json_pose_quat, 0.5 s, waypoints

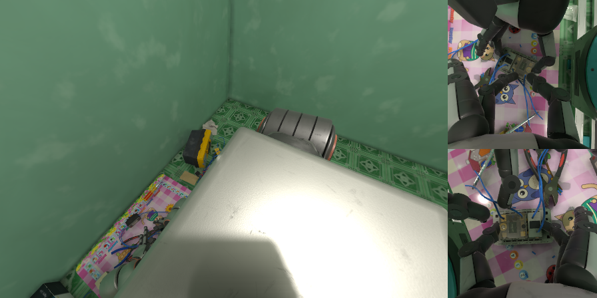R 406 -4 297, 24 57 -79, 92 -39 0, 65, tips 0 -46 145, 23 88 140, 0 37 146, -23 88 140. L 387 34 349, 11 -54 -83, -99 1 -14, 13, tips 0 16 145, 23 -99 133, 0 -14 146, -23 -98 133. Base. Camera 87 -63 1207, 30 -51 -80, -86 -51 0
{"right": {"position": [0.406, -0.004, 0.297], "rotation": [0.181, -0.787, -0.523, -0.272], "gripper": 0.065, "thumb": [0.000, -0.046, 0.145], "index": [0.023, 0.088, 0.140], "middle": [0.000, 0.037, 0.146], "ring": [-0.023, 0.088, 0.140]}, "left": {"position": [0.387, 0.034, 0.349], "rotation": [0.155, 0.659, -0.694, 0.245], "gripper": 0.013, "thumb": [0.000, 0.016, 0.145], "index": [0.023, -0.099, 0.133], "middle": [0.000, -0.014, 0.146], "ring": [-0.023, -0.098, 0.133]}, "base": [0.000, 0.000, 0.000]}

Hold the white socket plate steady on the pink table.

{"right": {"position": [0.407, -0.004, 0.289], "gripper": 0.050, "thumb": [0.000, -0.016, 0.139], "index": [0.023, 0.080, 0.144], "middle": [0.000, -0.005, 0.131], "ring": [-0.023, 0.080, 0.144]}, "left": {"thumb": [0.000, 0.017, 0.145], "index": [0.023, -0.102, 0.129], "middle": [0.000, -0.015, 0.147], "ring": [-0.023, -0.102, 0.129]}}
